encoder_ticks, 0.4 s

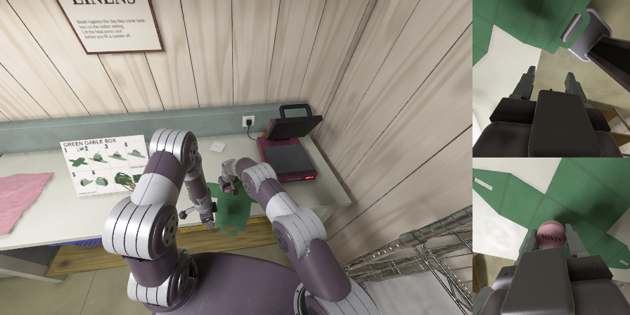R joints -36 71 11 54 1 33 -6, 524 147 68, 16 12 -98, 66 -75 1, 54. L joints 1 17 51 110 59 2 -126, 320 188 104, 2 -4 -100, -91 -41 -1, 62. Torso joints 919. Base. Camera 22 15 868, 67 11 -74, 16 -99 0
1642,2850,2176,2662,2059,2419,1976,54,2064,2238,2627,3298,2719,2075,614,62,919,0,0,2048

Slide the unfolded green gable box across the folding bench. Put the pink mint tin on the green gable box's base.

1643,2856,2176,2659,2060,2417,1974,44,2071,2235,2629,3298,2721,2076,617,62,919,0,0,2048
